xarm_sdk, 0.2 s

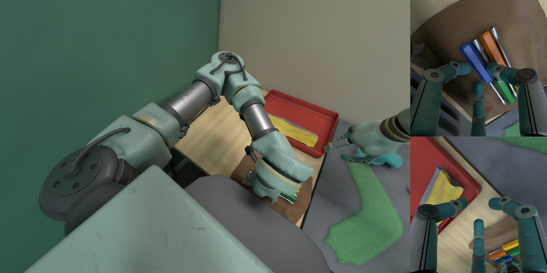R 561 -127 105, 27 15 -95, -95 -15 -29, 37, tips 0 -27 147, 23 13 147, -23 13 147. L 334 15 22, 29 0 -96, 96 3 29, 30, tips 0 23 146, 19 -11 146, -20 -12 146. Base. Camera 85 48 481, 49 41 -77, 64 -77 0
right.set_servo_cartesian([561.1, -127.1, 104.8, -163.1, 6.1, -79.2])
right.set_gripper_position(224)
right.move_thumb(0.0, -27.4, 146.9)
right.move_index(22.8, 13.0, 146.7)
right.move_middle(-22.7, 13.4, 146.8)
left.set_servo_cartesian([333.6, 14.9, 21.6, 163.0, 0.3, 91.4])
left.set_gripper_position(178)
left.move_thumb(0.0, 23.0, 146.5)
left.move_index(19.4, -11.4, 146.5)
left.move_middle(-20.0, -11.7, 146.1)
base.move(0.0, 0.0, 0.0)

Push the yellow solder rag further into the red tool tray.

right.set_servo_cartesian([560.9, -127.3, 104.9, -163.1, 6.1, -79.2])
right.set_gripper_position(373)
right.move_thumb(0.0, -38.8, 146.8)
right.move_index(34.1, 19.4, 146.7)
right.move_middle(-34.1, 19.9, 146.8)
left.set_servo_cartesian([332.1, 15.0, 36.1, 163.0, 0.3, 91.4])
left.set_gripper_position(203)
left.move_thumb(0.0, 24.7, 146.4)
left.move_index(21.4, -12.1, 146.5)
left.move_middle(-21.9, -13.0, 146.2)
